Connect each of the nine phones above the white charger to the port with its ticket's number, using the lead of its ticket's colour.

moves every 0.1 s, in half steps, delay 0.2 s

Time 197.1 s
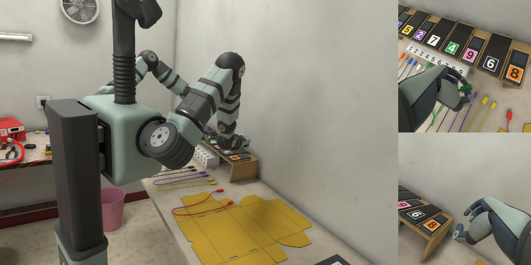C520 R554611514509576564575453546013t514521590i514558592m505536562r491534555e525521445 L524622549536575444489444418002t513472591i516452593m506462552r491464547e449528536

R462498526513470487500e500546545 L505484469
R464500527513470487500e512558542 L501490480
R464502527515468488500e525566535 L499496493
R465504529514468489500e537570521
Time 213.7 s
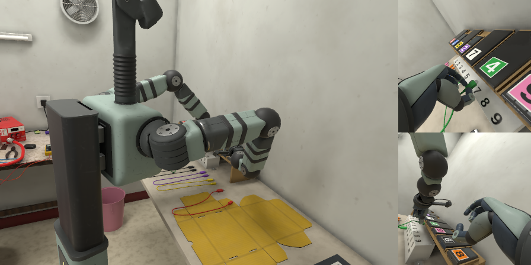C520 R542611523474551582528422557013t514521590i515558591m505537563r491534555e555558433 L517638579523596518541507409002t516472592i515452592m506463553r492464546e476545520

L505498503
L505498503
L504498502
L504498502500498500500
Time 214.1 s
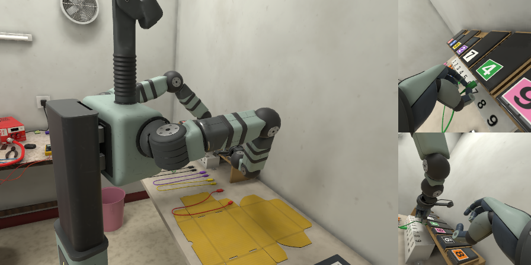C520 R542611523474551582528422557013t514521590i515558591m505537563r491534555e555558433 L519638580522596516540506409002t516472592i515452592m506463553r492464546e477546520

hold
hold
hold
L502498501505496503500
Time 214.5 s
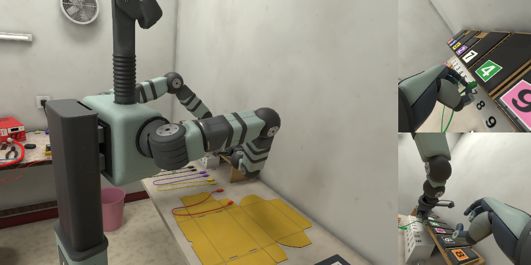C520 R541611523474551582528422557013t514521590i515558591m505537563r491534555e555558433 L519637580522596516541506409002t516472592i515452593m506463553r492464546e477547520

L504498500511492505500
L506500501510492503500t502474478i506524479
L506500501504494500500
L504500502
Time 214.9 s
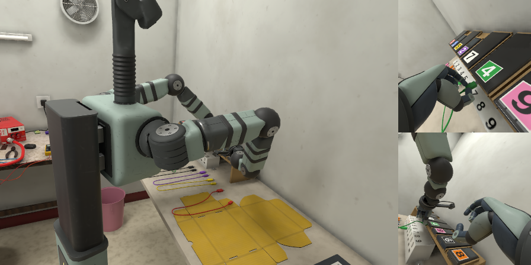C520 R541611523474551582528422557013t514521590i515558591m505537563r491534555e555558433 L519637580520596519543509410002t515472592i515452593m506463553r492464546e479550518

hold
Lt505476479i506525477
hold
hold
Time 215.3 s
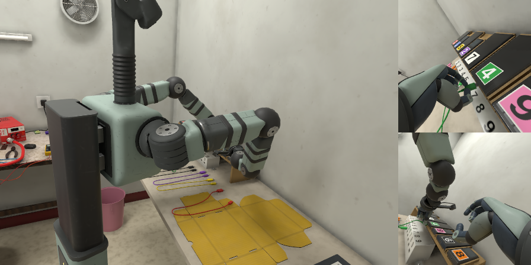C520 R541611523474551582528422557013t514521590i515558591m505537563r491534555e555558433 L520637581518596523546512412001t512471591i515451594m506463553r492464546e480551517

hold
L503500499498502499500
L501500498496504498500
hold
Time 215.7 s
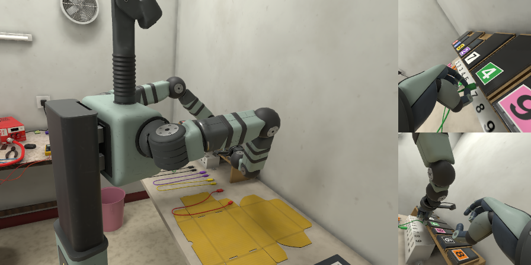C520 R541611523474551582528422557013t514521590i515558591m505537563r491534555e555558433 L520637581518596523546512412001t513471591i515451593m506463553r492464546e480551517

hold
L495500493t505477482i506524479
L488500492t504480485i505521482
L486500493t503482487i504520484
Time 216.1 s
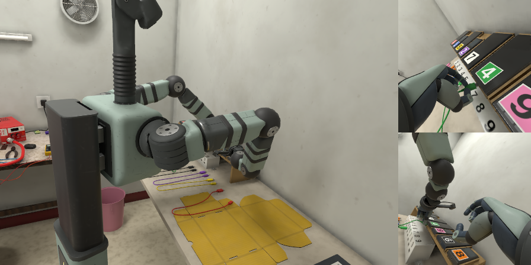C520 R541611523474551582528422557013t514521590i515558591m505537563r491534555e555558433 L520637581519596521545511411001t513471591i515451593m506463553r492464546e480550518

L486498493t504483488i504518486
L488498496t503485490i503517488
Li503516488
Lt503486492i503515489
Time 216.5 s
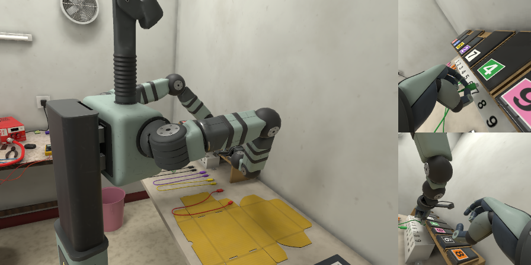C520 R542611523474551582528422557013t514521590i515558591m505537563r491534555e555558433 L518638579519596521545510411001t513471591i516452593m506463553r492464546e479548518

hold
L497498496498502499500t503487493i503514490
L498490486494508495500t503486492
L499484475488516489500
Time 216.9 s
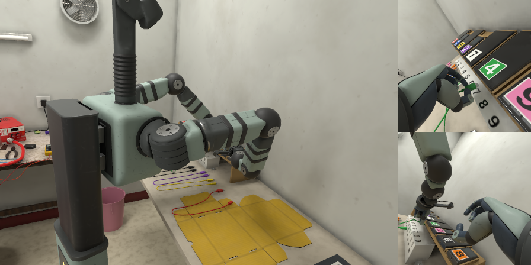C520 R542611523474551582528422557013t514521590i515558591m505537563r491534555e555558433 L517638579519596521545510411002t513472591i515452593m506463553r492464546e479548518

L500480469482520487500i503513491
L500478464479522487500
L503478463478522487500
L503478463477522488500
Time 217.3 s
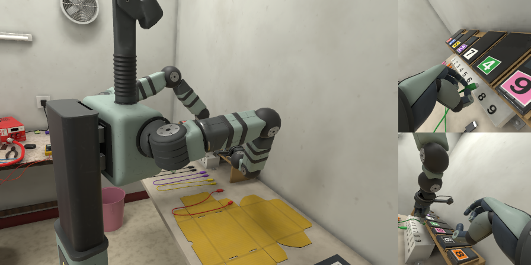C520 R542611523474551582528422557013t514521590i515558591m505537563r491534555e555558433 L518636575525596513538502407002t513472591i515452593m506463553r492464546e473540521

L503478463476522490500
L503478463476522490500
L503478463478522491500
L503478463477522493500
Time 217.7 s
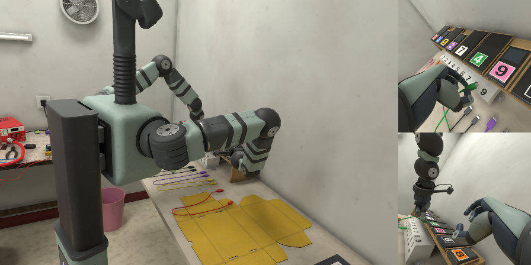C520 R542611523474551582528422557013t514521590i515558591m505537563r491534555e555558433 L519630565535593489519481404002t513472590i515452593m506463553r492464546e463531526

L505478464477524493500
L505478464474524494500
L505480462475522496500
R498498499 L505478462475522496500t504486493
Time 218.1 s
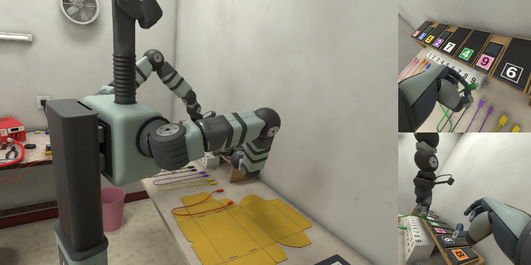C520 R542611523474551582528422557013t514521590i515558591m505537563r491534555e555558433 L521626557537587467500464407002t513472590i515452593m506463553r492464546e454526531

R498494499498500499500 L505478462477520497500
R495492502497502496500 L505478464480518499500
R477504520496504494500 L504480466488512501500
R458516539496504494500 L504484470496504500500
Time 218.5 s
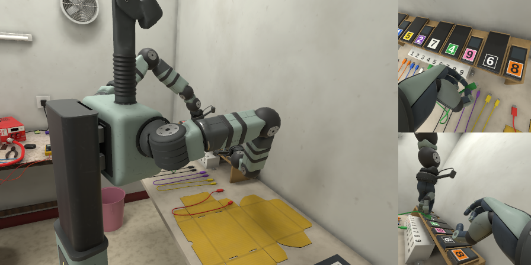C520 R542611523474551582528423557013t514521590i515558591m505537563r491534555e555557433 L522622549533579447486449415002t513472591i515452593m506463553r492464546e449526534

R455518545496504494500 L500492482
R459518542496504496500
R468514533497502496500
R476510521
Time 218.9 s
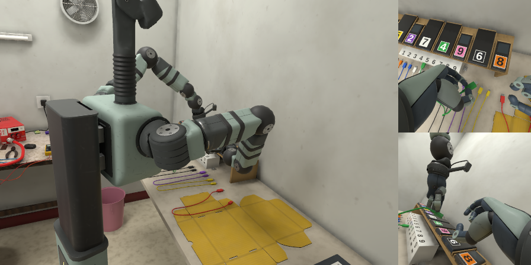C520 R535613530479554581526423558013t514521590i515558591m505537563r491534555e552558440 L523618542529574440480443420002t515473591i515453592m506463553r492464546e448525534

R487504509
hold
hold
hold
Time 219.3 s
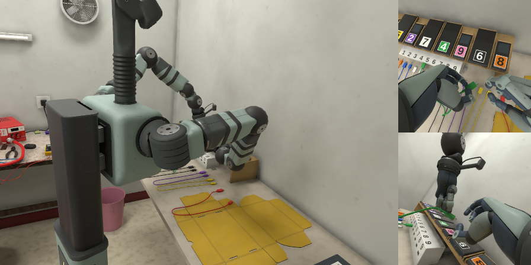C520 R530616536481556581526423559013t514521590i515558591m505537563r491534555e549560445 L523618542529574440480443420002t515473591i515453592m506463553r492464546e448525534

R496502507503490504500
R493506519508478506500
R488510523507476508500
R487512522505478507500
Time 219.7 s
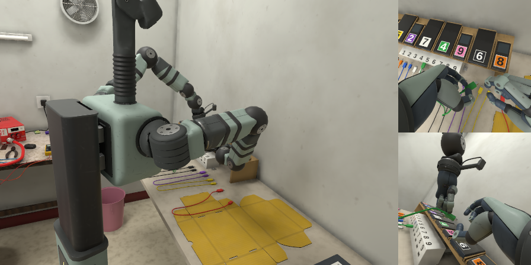C520 R530616536480555581525423559013t514521590i515558591m505537563r491534555e549561445 L523618542529574440480443420002t515473591i515453592m506463553r492464546e448525534

R486510520504486504500
R488506514
R493502505
hold
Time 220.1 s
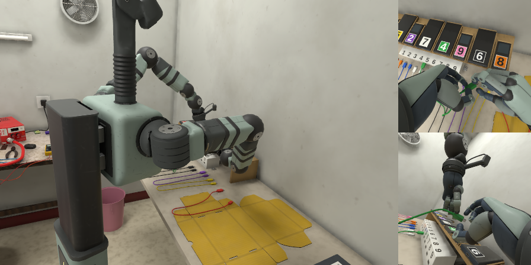C520 R527618541463550578519422559013t514521590i515558591m505537563r491534555e547568449 L523618542529574440480443420002t515473591i515453592m506463553r492464546e448525534

hold
Rt500501500i500499500
Rt500505500i500496500
Ri500496500
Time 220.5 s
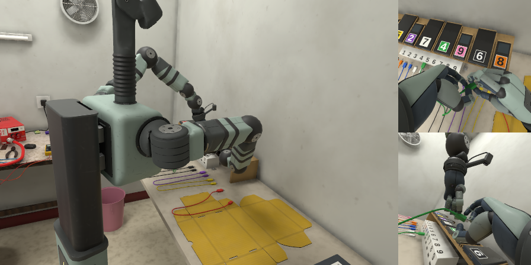C520 R526619543462549578519421559013t514521590i515558591m505537563r491534555e547569449 L523618542529574440480443420002t515473591i515453592m506463553r492464546e448525534

Ri500495500
Ri500495500
Rt500501500i500495500
Rt500502500i500495500
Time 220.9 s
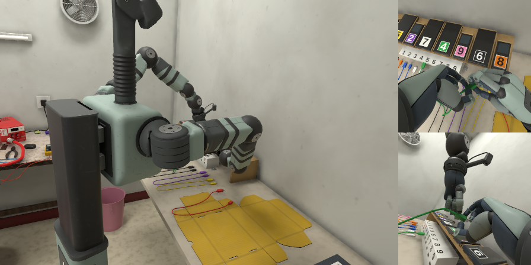C520 R526619543463550578519421559007t514526590i515553591m505537563r491534555e547569449 L523618542529574440480443420002t515473591i515453592m506463553r492464546e448525534

Rt500502500i500495500
Rt500503500i500495500
Rt500503500i500497500
Rt500504500i500500499
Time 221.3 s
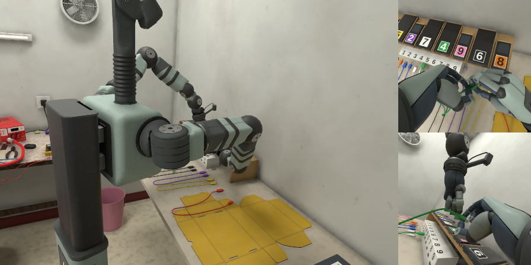C520 R526619543463550578519421559002t514527590i515549592m505537563r491534555e547569449 L523618542529574440480443420002t515472591i515453592m506463553r492464546e448525534

Rt501501499i501497498
Rt501505496i502492495m500500498r500500498
Rt502509494i503487493m501500497
Rt501511494i502487493r500500497
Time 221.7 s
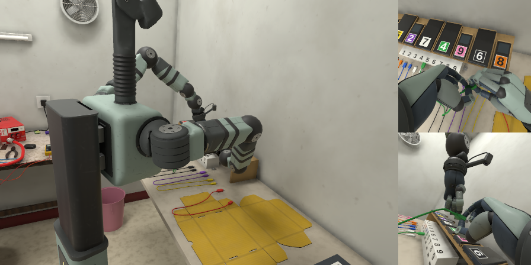C520 R526619543463550578519421559000t514530591i515548592m505537563r491534555e547569449 L523618542529574440480443420002t515472591i515453592m506463553r492464546e448525534

Rm500500497
Rt501512494m500500497r500500498
Ri502488492r500500498
Rm500500497r500500498
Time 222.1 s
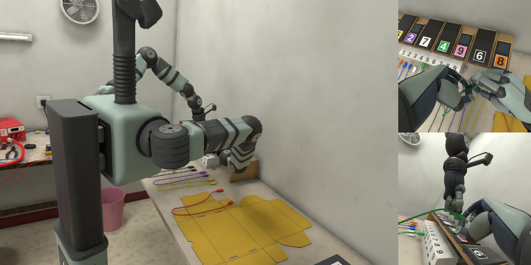C520 R526619543463549578519421559000t515529590i516546592m505537559r491534552e547569449 L523618542529574440480443420002t516472591i515453592m506463553r492464546e448525534

hold
Rm500500497r500501498
hold
hold
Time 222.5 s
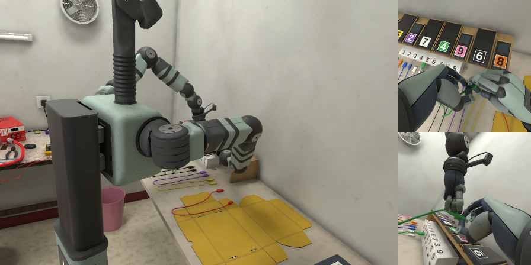C520 R526619543463549578519421559000t514530590i517546592m505537556r492534550e547569449 L523618542529574440480443420002t516472591i515453592m506463553r492464546e448525534

Rm500501498r500501498 Lt500493496i501507496
Lt500499500i500501500
Lt500501500i500499500
hold
Lt500502500i500498500
Lt500503500i500495500m500501503r500501503
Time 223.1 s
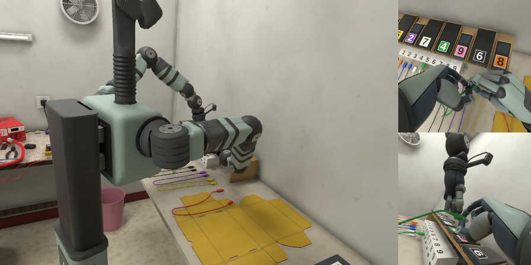C520 R526619543462550578519422559000t514530590i517546592m505538553r491535547e547569449 L523618542529574440480443420003t515473591i515453593m506463553r492464546e448525534

Lt499504499i499494499m500500505r500502505
Lt499502499m500500505r500502507
Lt499500500m500500505
Lm500500505r500500504
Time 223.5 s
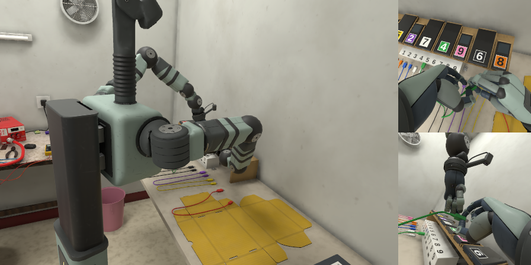C520 R526619543463550578519422559000t514530590i517546592m505538553r491535547e547569449 L523618542529574440480443420007t515476591i515448592m506463555r492465549e448525534

L500500496497498501500
L499500493497494501500
L498500490495490502500
L496500489495490502500
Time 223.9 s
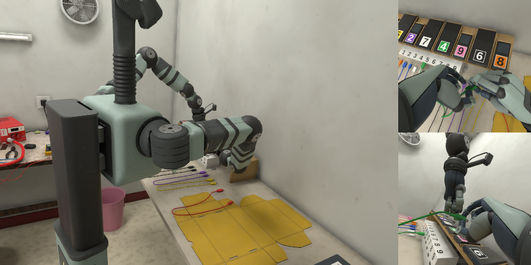C520 R526619543463550578519421559000t514530590i517546592m505538553r491535547e547569449 L523618542529574439481442421009t514476591i515446591m506463561r492466555e448525534

Rt503511494i501487491r500501500 L496500491495492502500
L498500495
hold
hold
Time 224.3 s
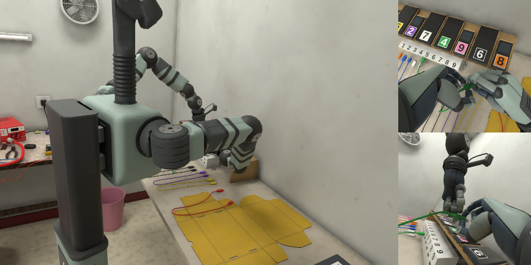C520 R526619543463550578519421559000t514530590i517546592m505538553r491536547e547569449 L523618540532572439487439422009t514476591i515446591m506463562r492466555e448525534

Lt500497499i500503500
Lt500495499i500505500
Lt500496500
Li500499500
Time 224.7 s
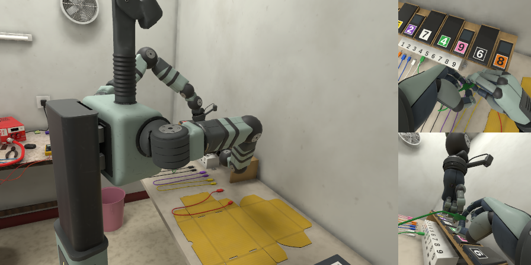C520 R526619543463550578519421559000t514530590i517546592m505538553r491536547e547569449 L523618540532572438487439422008t514475591i515446592m506463562r492466555e448525534

Lt500499500i500498500
Lt500499500
Lt500497500
Lt500497500
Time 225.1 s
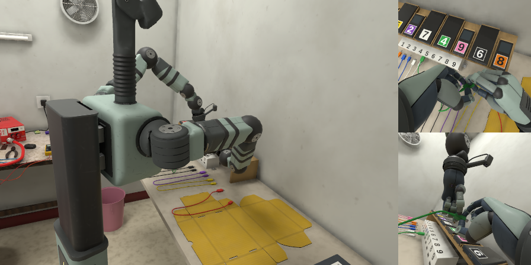C520 R526619543463550578519421559000t515530590i517546592m505538553r491536547e547569449 L523618540532572438487439422003t514471591i515447592m506463562r492466555e448525534

Lt500496500
Lt500499499i500503499
Lt501495496i501508496m500500498r500500498
Lt502490493i503512493m500500497
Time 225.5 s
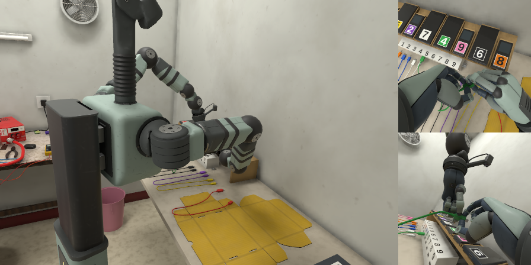C520 R526619543463550578519421559000t515530590i517546592m505538553r491536547e547569449 L523618540532572438487439422001t514469591i515446592m506463562r492466555e448525534

Li503512494r500500497
Lt502489494i502512494m500500497
Lr500500498
Lm500500497r500500498
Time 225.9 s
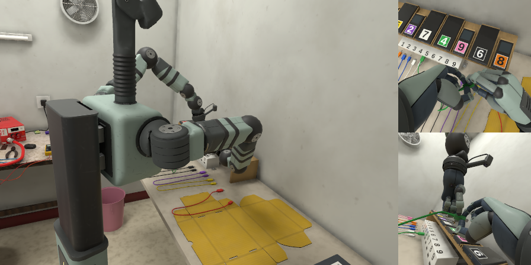C520 R526619543463549578519421559000t515530590i517546592m505538553r491536547e547569449 L523618540532572438487439422000t515469590i517448591m506463559r492466553e448525534

Lt502489494r500500498
hold
Lm500500498r500500498
L499498497
hold
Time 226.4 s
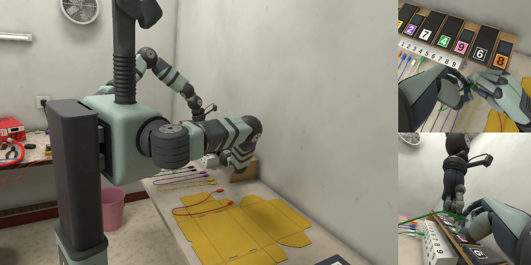C520 R526619543463550578519421559000t515530590i517546592m505538553r491536547e547569449 L523618540532572438487439422000t515469590i516449592m506463556r492466550e448525534

Lm500499498r500499499
Rt503511495i502487491
hold
Rt502508496i501490493 Lr500499499
Rt500503499i501496498
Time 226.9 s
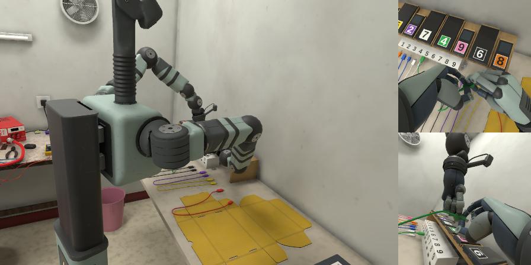C520 R526619543463550578519421559000t515530590i516546592m505538553r491536547e547569449 L523618540532572438487439422001t515469590i516449592m506462553r492465548e448525534

Rt499500500i501500500
Rt500499500i500501500
Rt500499500i500501500
Rt500499500i500501500
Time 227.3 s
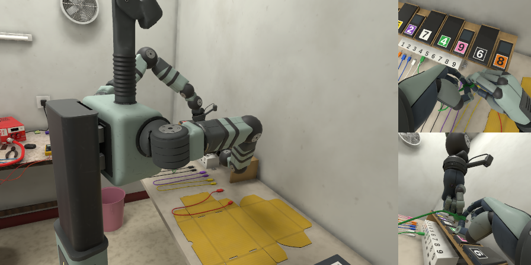C520 R526619543462549578519421559000t515529590i516546592m505538553r491536547e547569449 L523618540532572438487439422001t515469590i516449592m506462553r492464547e448525534

Rt500497500i500503500
Rt500492501i499510499m500499503r500499502
Rt499490501i498510499m500500505r500499504
Rt499494501m500500505r500499504
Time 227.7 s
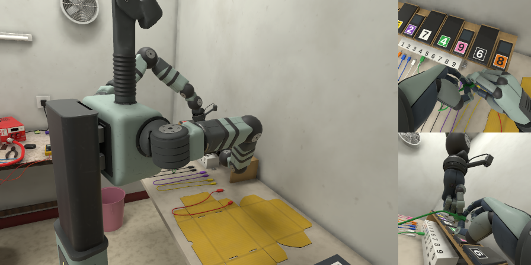C520 R526619543463550578519421559004t515527590i517549592m505538553r491536547e547569449 L523618540532572438487439422001t515469590i516449592m506462553r492464547e448525534

Rt500499500m500500505r500499505
Ri499500500m500500505r500499504
Rm500499504r500499504
Rt500501500
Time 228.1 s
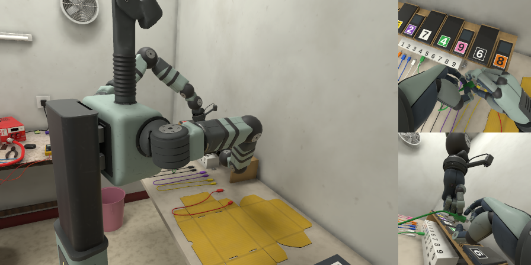C520 R526619543463550578519421559015t514520591i515558591m505537559r492535553e547569449 L523618540532572438487439422001t515469590i516449592m506462553r492464547e448525534

R499498497
R509496491
R522494484
R534488472
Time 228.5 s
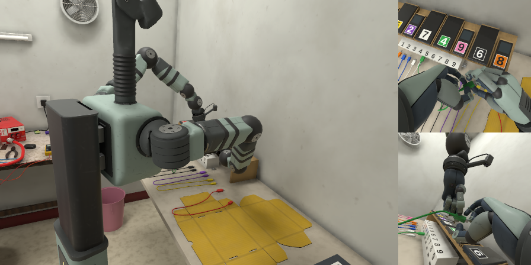C520 R526619543462550578519421559013t514521591i514558591m505536562r492534556e547569449 L523618540532572438487439422001t515469590i516449592m506462553r492464547e448525534

R541482463
R544478457
R544476453
R539478457
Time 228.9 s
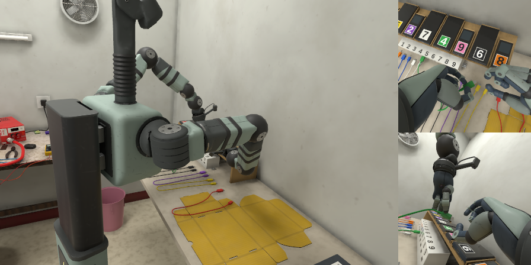C520 R534616536463550578519422559013t514521591i514558591m505536562r492534556e550566445 L523618540532572438487439422001t515469590i516449592m506462553r492464547e448525534

R533480465
R524486474
R516490481
R508494488
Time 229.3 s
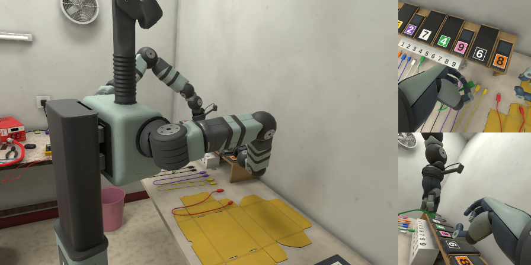C520 R543612528463550578519421559013t514521591i514558591m505536562r492534556e554562437 L523618540532572438487439422001t515469590i516449592m506462553r492464547e448525534

hold
hold
hold
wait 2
R496498500
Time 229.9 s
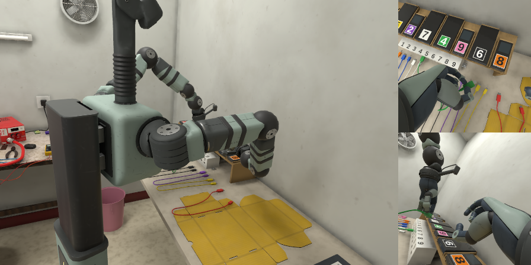C520 R545611526463550578519422559013t514521591i514558591m505536562r492534556e555561435 L523618540532572438487439422001t515469590i516449592m506462553r492464547e448525534

hold
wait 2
L489502508510492498500t504482488i503518488
L480506521519482498500t505477482i504522483
L475508528523478498500t505476482
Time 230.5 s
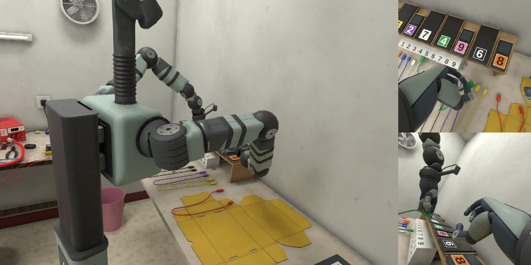C520 R544611526463550578519422559013t514521591i514558591m505536562r492534556e554561435 L523618540532572438487439422001t515469590i516449592m506462553r492464547e448525534

L474508529527476500500t504475481i506523483
L473510531526476502500
L475510532526476502500t503475480
L476510530527476505500
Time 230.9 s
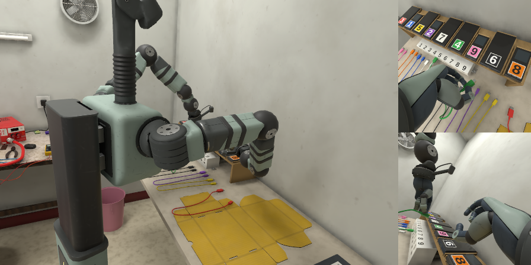C520 R544611526463550578519421559013t514521591i514558591m505536562r492534556e554561435 L519621546541580457500453412001t517469591i515449591m506462553r492464547e448522531

L474510529526476506500
L474510529526476506500
L476512530526476506500
L478512531525476508500
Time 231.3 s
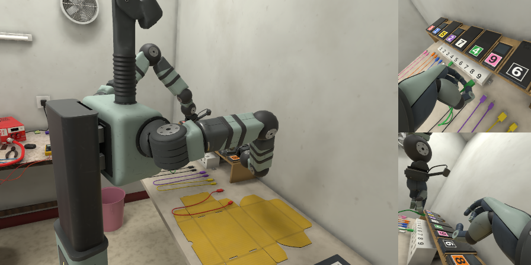C520 R544611526463550578519422559013t514521591i514558591m505536562r492534556e555561435 L514623554544587478515469406001t518469591i515449592m506462553r492464547e453521526

L479512532524476510500
L481514533523476512500
L485518535523476512500
L493524541518482509500
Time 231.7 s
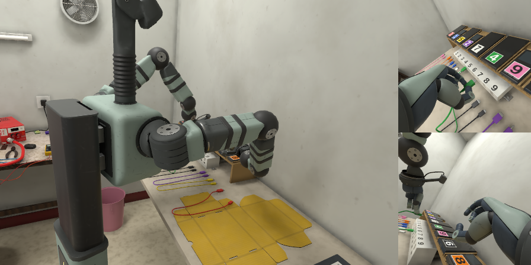C520 R544611526463550578519422559013t514521591i514558591m505536562r492534556e555561435 L509626562540592506536491407001t518469591i515449592m506462553r492464547e463525521

L504532545511490505500t502475479i506523482
L519534539
L529532526
R498498499 L528524516
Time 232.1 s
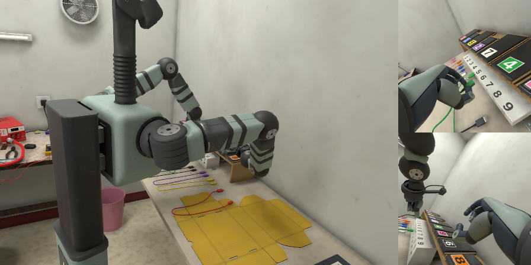C520 R544611526463550578519421559013t514521591i514558591m505536562r492534556e554561435 L508632572531592523548505413001t518469591i515449592m506462553r492464547e472535519

L519514507
L508506502
hold
L497498501
